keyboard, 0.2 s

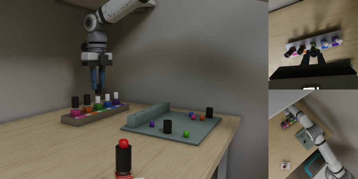R -134 109 848, 1 100 -1, 68 0 74, 23. Camera 225, 0 14 99, 100 -1 0

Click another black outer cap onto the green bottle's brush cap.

> a3 f10 w2 x23
